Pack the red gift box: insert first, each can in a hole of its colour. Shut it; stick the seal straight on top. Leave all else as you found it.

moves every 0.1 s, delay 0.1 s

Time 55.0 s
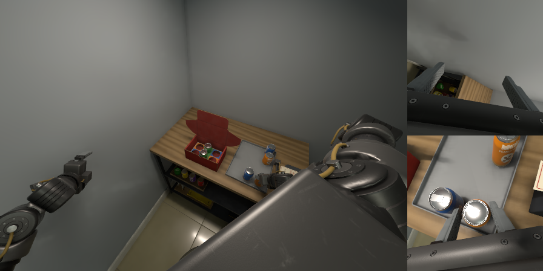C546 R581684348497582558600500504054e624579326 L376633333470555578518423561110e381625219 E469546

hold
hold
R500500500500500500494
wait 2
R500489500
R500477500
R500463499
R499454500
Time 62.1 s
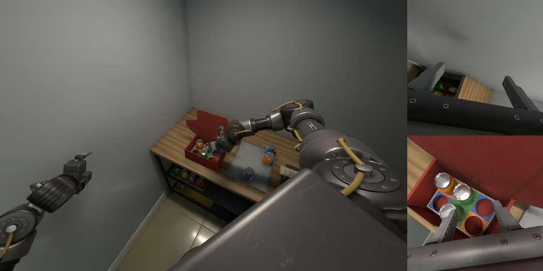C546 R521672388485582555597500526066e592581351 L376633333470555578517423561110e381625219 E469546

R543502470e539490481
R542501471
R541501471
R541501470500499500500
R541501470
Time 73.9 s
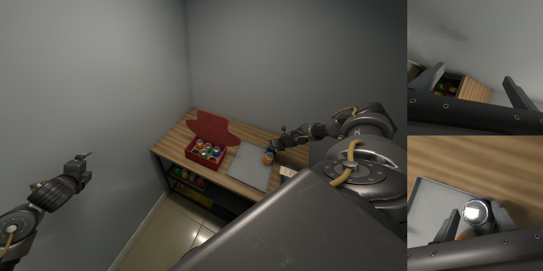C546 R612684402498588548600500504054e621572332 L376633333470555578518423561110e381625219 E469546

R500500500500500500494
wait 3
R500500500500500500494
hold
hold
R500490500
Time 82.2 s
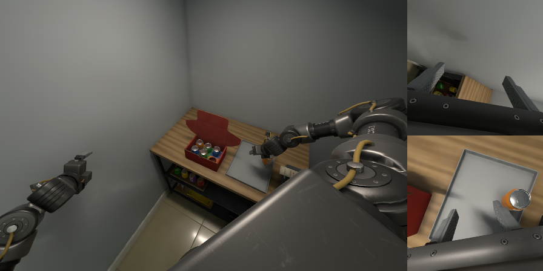C546 R584672381497588548600500507066e627564327 L376633333470555578518423561110e381625218 E469546

R544501508500501500500
R534501506500502500500
R523501504
R511501502
hold
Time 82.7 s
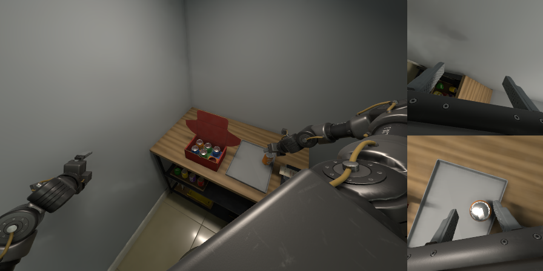C546 R602673384498588548600500505066e630561323 L376633333470555578518423561110e381625219 E469546

hold
hold
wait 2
R499499501
hold
hold
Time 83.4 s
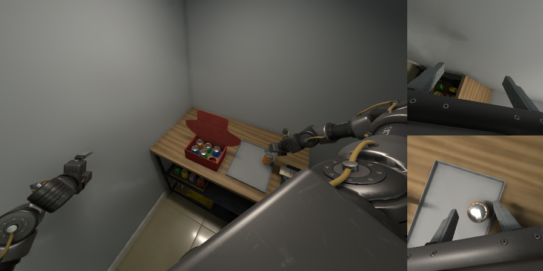C546 R602673385498588548600500505066e630561323 L376633333470555578518423561110e381625219 E469546

hold
R500508499
R500517498
R500521498
R500520499
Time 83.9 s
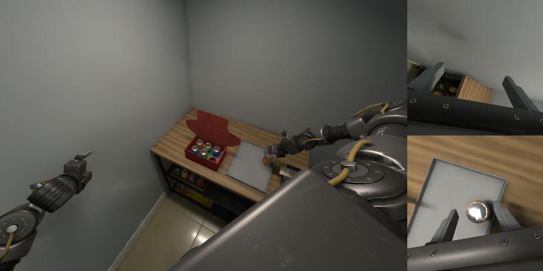C546 R603679384498588548600500504066e628564325 L376633333470555578518423561110e381625219 E469546

R500517499
R500513499
R500508499e494504507
Re497500504
hold
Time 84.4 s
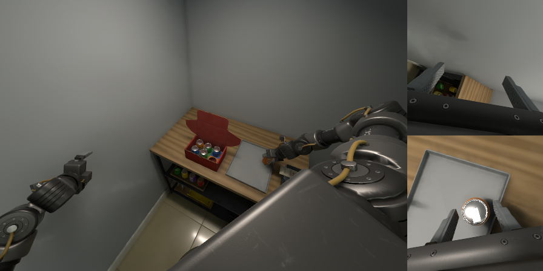C546 R603685384498588548600500504066e625568328 L376633333470555578518423561110e381625219 E469546

R500500499500500500494
hold
hold
R500500500500500500494
hold
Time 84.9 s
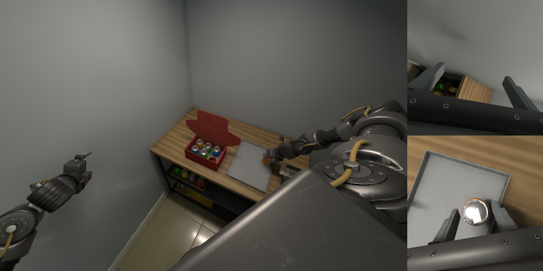C546 R602684384498587549600500504054e625568328 L376633333470555578518423561110e381625219 E469546

R500500500500500500494
hold
hold
hold
R500500499500500500494
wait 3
R500489500
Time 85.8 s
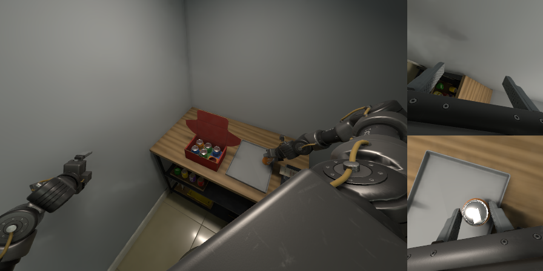C546 R603684384498587549600500504052e625568328 L376633333470555578518423561110e381625219 E469546

R500477500
R497463500
R492455498
R482453497501498500500
R471458495500497500500
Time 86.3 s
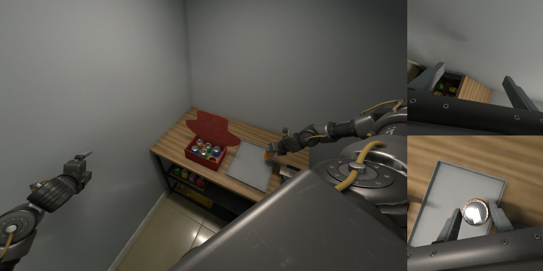C546 R600668383498587549600500505052e631560322 L376633333470555578518423561110e381625219 E469546

R459470493500496500500
R451481492500496500500
R446492492500495500500
R446497492500495500500
R445500491500495500500
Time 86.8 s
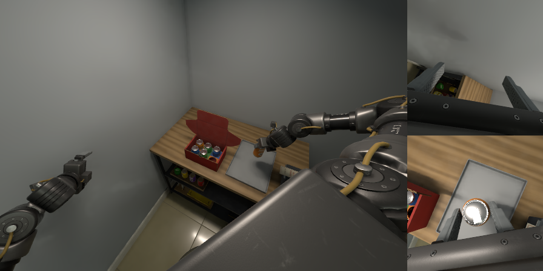C546 R574657379494587548599499513052e628560326 L376633333470555578518423561110e381625219 E469546

R445500491500495500500
R445500493500495500500e467513534
R445499497500495500500
R445499502500495501500
R446500505500496500500
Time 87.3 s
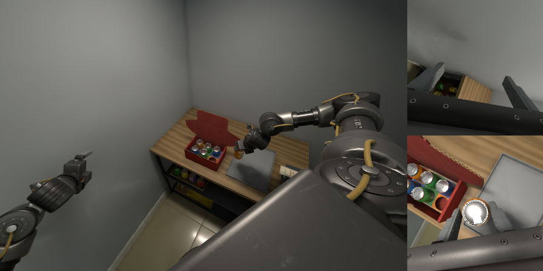C546 R545657376489587548597500523052e610568343 L376633333470555578517423561110e381625219 E469546

R446500508500496500500
R446500510500496500500
R450501510500497500500
R455505509500497500500
R469516506e471511509
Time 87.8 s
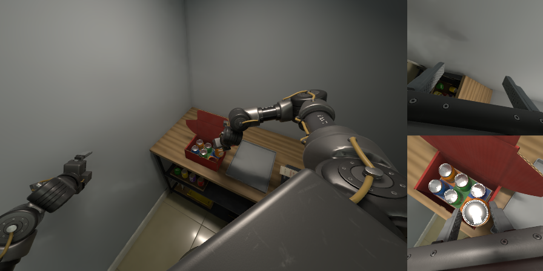C546 R520658381487587547596500528052e589572354 L376633333470555578517423561110e381625219 E469546

R484525503e484513503
R495526501
R501520500
R502511499500499500500
hold
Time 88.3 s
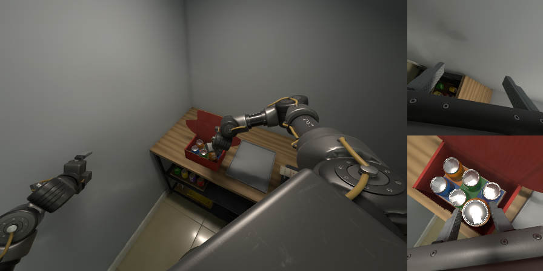C546 R513669382486587546595499530052e579579356 L376633333470555578518423561110e381625218 E469546

hold
hold
hold
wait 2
R501499499
hold
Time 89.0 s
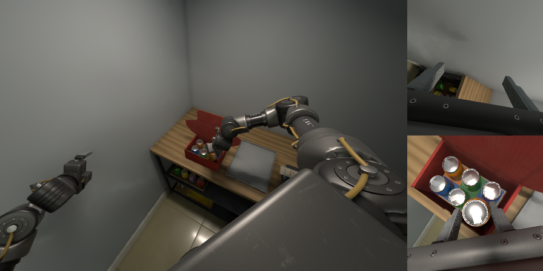C546 R513669382486587546595499530052e580579356 L376633333470555578518423561110e381625218 E469546

hold
hold
R500509500
R500517501
R500519501
R500517500
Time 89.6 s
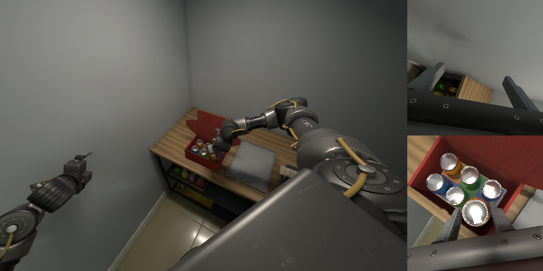C546 R513674383486587546595499530052e579583355 L376633333470555578518423561110e381625219 E469546

R500518499
R500520499
R500517500
R500512500
R500506499
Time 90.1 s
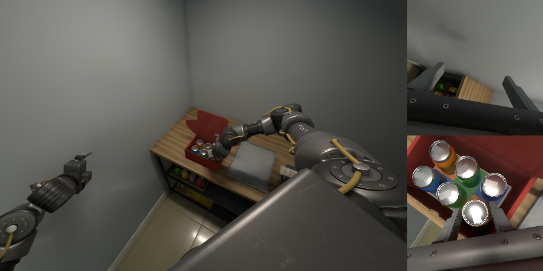C546 R513683383486588546595499530052e578587354 L376633333470555578517423561110e381625219 E469546

R500502499
hold
hold
R500500500500500500510
R500500500500500500505
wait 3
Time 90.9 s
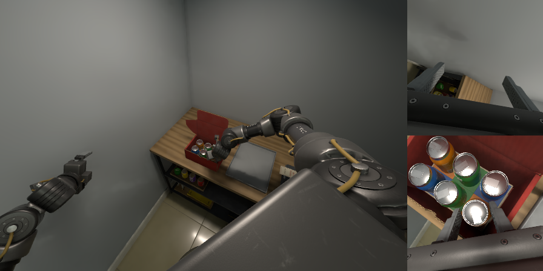C546 R513685383486587547595499530052e578588353 L376633333470555578517423561110e381625219 E469546

hold
hold
hold
R500495500 L505499498501501499500
R500487500 L513498495502502499500
R500478500 L525497490504504497500
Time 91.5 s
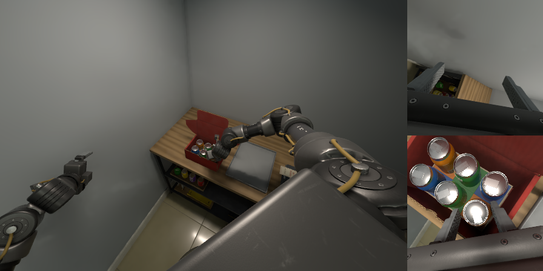C546 R513683382486587546595499530057e578588353 L377633332471554579517422560110e381625218 E469546

R500471499e504483505 L538496484506507494500
R501472499e504483505 L549495479509510491500
R501477500e503487503 L557496476512513486500
R495484498501499500500e500493503 L557498476513513484500
R487489496504496501500e495498502 L552498479512512485500
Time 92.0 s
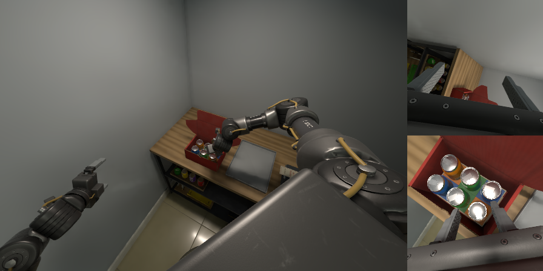C546 R513671382486587547595500530057e580581355 L401631323493544589512411545110e386631206 E469546

R475489492509492502500 L542499484509511488500
R463486486512488503500 L528499490506508492500
R455482481513485504500 L516500494504504495500
R452479478512483505500 L507500498502502498500
R455478476510483506500e491501502
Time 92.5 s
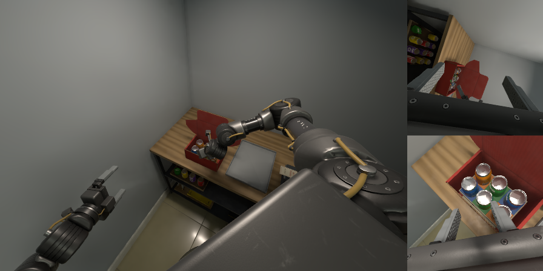C546 R493661374468575558586497551057e574583356 L418630316512532594502405532110e394636194 E469546

R460480476507484507500e493498502 L500500500
R461480476505484508500e494500501
R460478473504482510500e496502500
R457475469503480512500
R453472465503479514500
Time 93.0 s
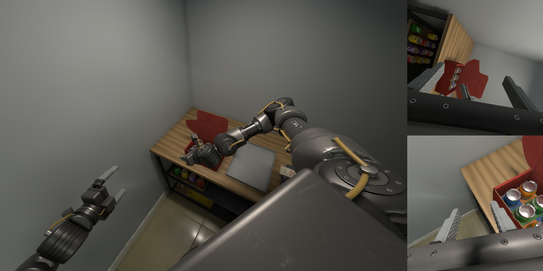C546 R471650360440563550566503575057e571583357 L418631316513532594503405532110e394635194 E469546

R450470461502477517500
R450469461502477518500e487512498
R452470463502479518500e482511499
R458474467503482516500e481512498
R466479474503486513500e483510498
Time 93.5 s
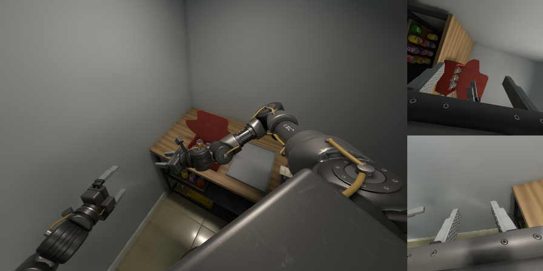C546 R446635340411538523530513594057e562589356 L418630316513532594503405532110e393635194 E469546

R478486483503490509500
R488493490502494505500
R495497496
R499499499
hold
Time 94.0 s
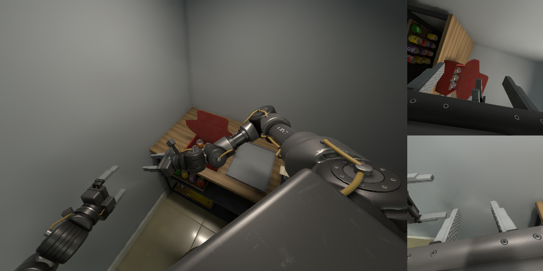C546 R440631335406530515520513597057e558591356 L418631316513532594503405532110e393635194 E469546

hold
B500500503
B500500510
B500500521
R499500499 L499500499 B500500533
B500500544
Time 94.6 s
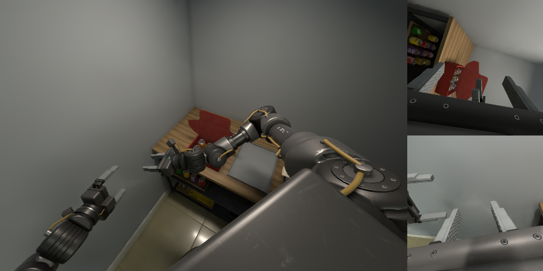C546 R440631335406530515520513597057e556591356 L418630316512532594503405532110e393635192 E469546

B500500553
R499500499 L499500499 B500500561
R499500499 B500500567
L500500499500499500500 B500500572
B500500577
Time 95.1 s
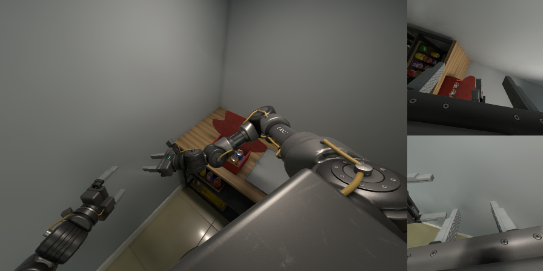C546 R439631335406530515520513597057e558591356 L418631316513532594503405532110e393635193 E469546

B500500578
B500500579
B500500577
B500500574
B500500571
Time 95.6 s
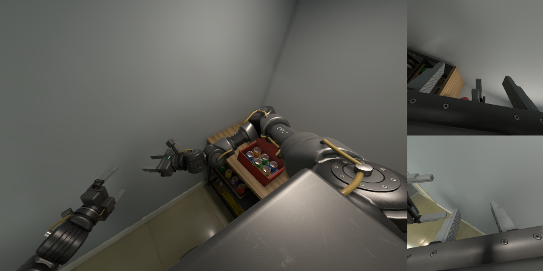C546 R439631335406530515520513597057e558591356 L418631316512532594502405532110e394636193 E469546

B500500565
B500500557
B500500548
B500500539
L501499501 B500500528
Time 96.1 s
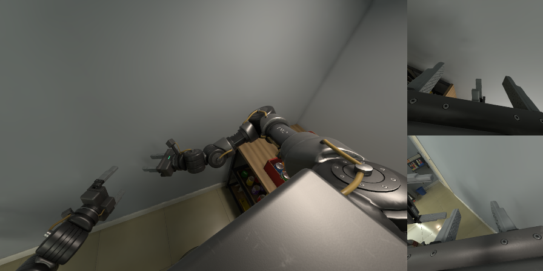C546 R439631335406530515520513597057e558591356 L418631316512532594502405532110e394636193 E469546

R502500501 B500500517
L502500501500501500500 B502500507
B510500501
R501500501 B524500499
B539500499
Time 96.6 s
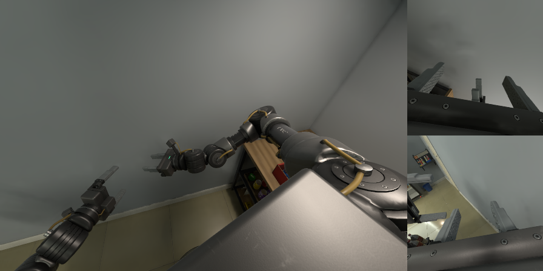C546 R439631335406530515520513597057e558591357 L418630317513532594503405531110e393636195 E469546

R496503506499500500500 L496503506 B550500499
B556500500
B554500500
B545500500
B533500500
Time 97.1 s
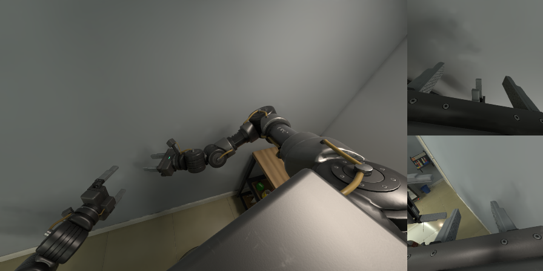C546 R440631335406530515520514597057e559591356 L418631316513532594502405532110e393635194 E469546

B517500500
B505500498
B499500493
B499500487
B500500480
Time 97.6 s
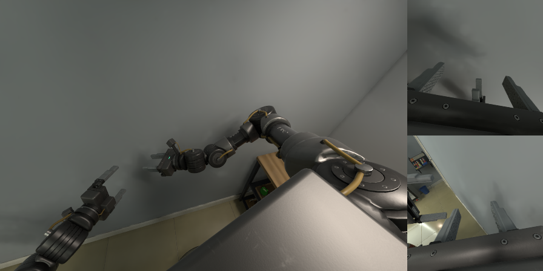C546 R440631335406530515520513597057e559591356 L418631316513532594503405532110e394635194 E469546

L500501503 B500500473
R500501502 B500500466
B500500460
B500500455
R502499499 B500500450
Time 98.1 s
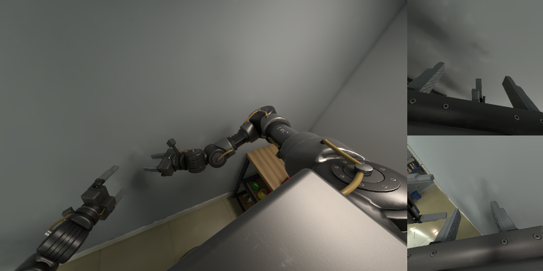C546 R440631335406530515520513597057e559591355 L418631316513532594503405532110e394635194 E469546

B500500445
L500500501 B500500440
L501500501 B500500435
R501500500 B500500430
B500500427
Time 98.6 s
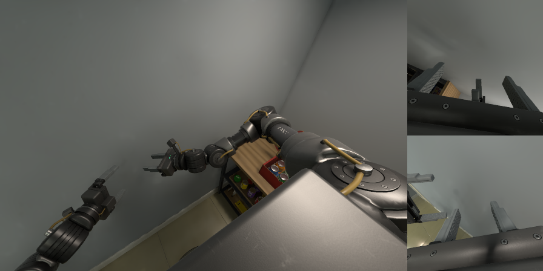C546 R440631335406530515520513597057e563591354 L418631317513532594503405532110e393636197 E469546

B500500424
B500500421
B500500419
B500500417
R501499500 B500500416
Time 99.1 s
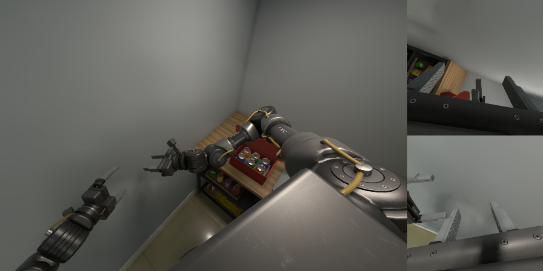C546 R440631335406530515520513597057e559591356 L418631317513532594503405532110e394636194 E469546

B500500414
B500500415
B500500416
B500500415
B500500417
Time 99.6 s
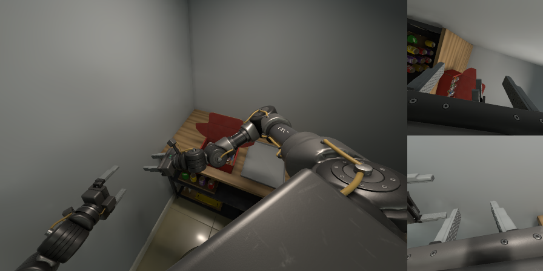C546 R440631335406530515520513597057e564591354 L418631317513532594503405532110e393636198 E469546

B500500420
B500500422
B500500425
B500500428
B500500432
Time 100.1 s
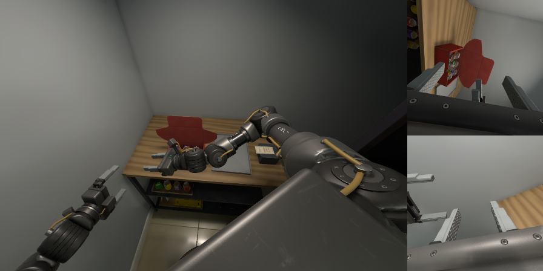C546 R440631335406530515520513597057e563591354 L418631317513532594503405532110e393636197 E469546

B500500436
B500500441
R499500500 B500500446
B500500452
R499500499 B500500457
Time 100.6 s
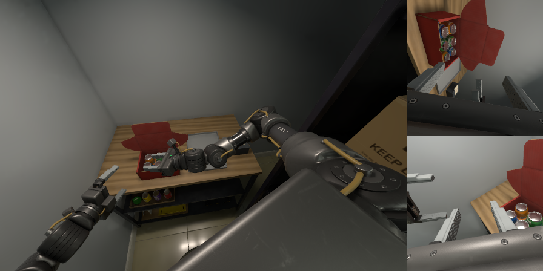C546 R440631335406530515520513597057e559591355 L418631317513532594503405532110e394636194 E469546

L499500499 B500500463
B500500469
B500500476
B500500482
R498500499 L499500499 B500500488
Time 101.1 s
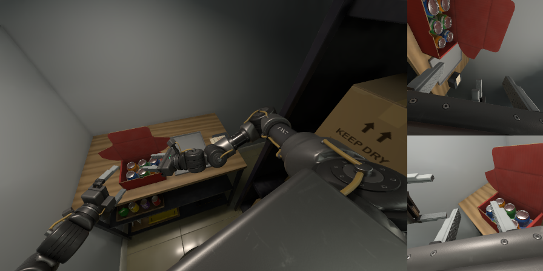C546 R440631335406530515520513597057e559591356 L418631316513532594503405532110e393636194 E469546

hold
hold
hold
R499502507501500498495 L493502505498497499460 B500500500
R497505516502500495500 L484504512495494499460
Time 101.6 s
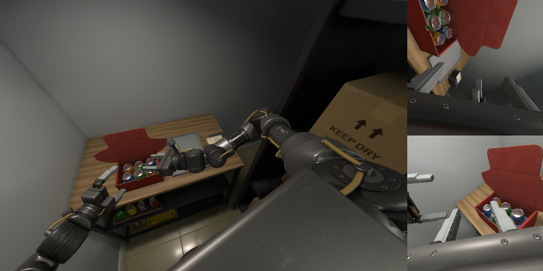C546 R440631335406530515520513597057e559591356 L418631316513532594503405532110e394635194 E469546

R495508527503500491500 L474507522492490497460
R493511535503500488500 L465511529489487495500
R494513544505501485500 L458514535487485493460
R496514549506501482500e480464510 L454514538487484491471
R501514552507501480500e477464508 L453514539487484490500
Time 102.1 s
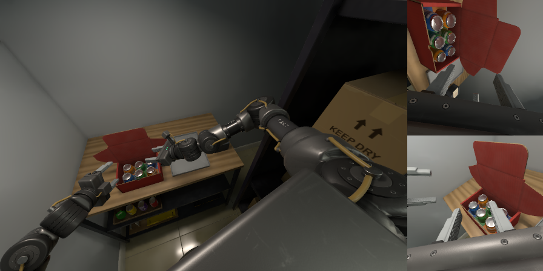C546 R437636350412544518522504598052e554580360 L403635328498546589488412545066e389632209 E469546

R506513552507502478500e475465506 L454514538486484490500
R511514552508502476500 L454513536487484490500
R513514550508502475500 L455512535488485491500
R510512545507502478500 L456511533490485493500
R506511537505502481500 L458510529491485494500
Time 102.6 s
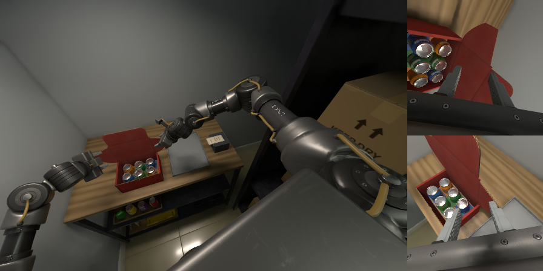C546 R441644380440574529521479596052e537562362 L375643351484568571456430557052e386619242 E469546

R503508525503501487500 L463508524493487496500
R501504514502500492500 L469506519494489498500
R501502506 L478504512496492500500
R500500501501500499500 L486501507498494500500
R501500499 L493500503
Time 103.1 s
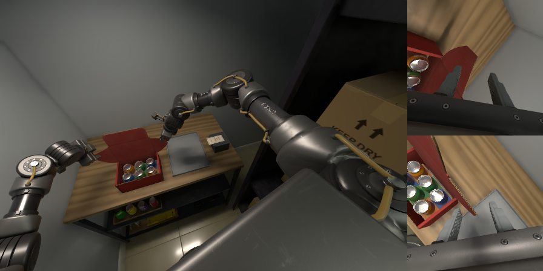C546 R442647390453582533517472594052e529560360 L360647361476576560441439554052e386609255 E469546

hold
L500501499500500501500
L500501499
R500500500
R500502500 L500501500
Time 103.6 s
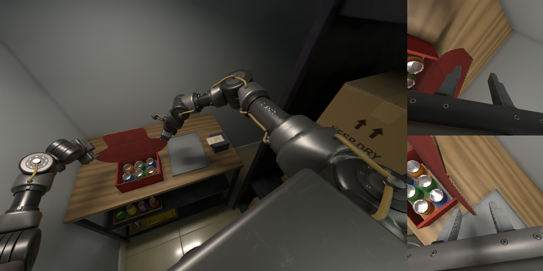C546 R442647390453582533517471594052e529560360 L358647362474577558440439552052e386608256 E469546

R499510500 L499510502
R497520501 L498520503
R496528502500501500500 L497528504
R496529501500502500500 L498530503501499499500
R499521495499507501500 L500521497503494495500
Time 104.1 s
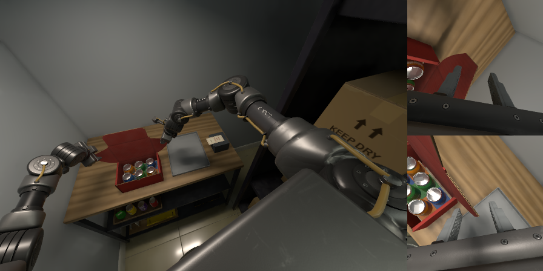C546 R441654391454582534518472594052e526565359 L357654363474577558440439552052e387608257 E469546

R503511488497513502500 L503509491504489491500
R504504483495516502500 L505501488505487489500
R503501482495517500497 L507500487506487489497
R501501482494517500500 L507501488506486489500
R499502482493517500500 L508502489506486488500
